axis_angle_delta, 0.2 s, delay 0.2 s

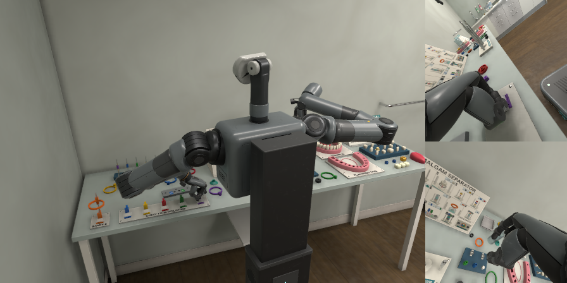R 416 -431 1182, 1 1 -100, 95 -32 0, 17, tips 17 23 124, 26 69 125, 6 44 75, -13 40 67. L 425 124 870, 0 0 -100, -5 100 0, 0, tips 35 -43 85, 22 -33 117, 6 -44 75, -13 -40 67. Base. Camera -854 479 1754, 87 -30 -40, -34 -94 -4

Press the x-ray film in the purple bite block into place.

right position: 0.3 0.1 0.0; rotation: -0.26 0.96 -0.05 0.2; gripper: 1.6; thumb: 0.0 -0.1 0.0; index: 0.0 -0.1 0.0; middle: 0.0 0.0 0.0; ring: 0.0 0.0 0.0
left position: 0.0 0.4 0.5; rotation: -0.35 0.94 0.01 0.2; thumb: -0.5 0.5 -0.5; index: 0.3 -3.5 1.1; middle: 0.0 0.0 0.0; ring: 0.0 0.0 0.0
base: 0.0 0.0 0.1
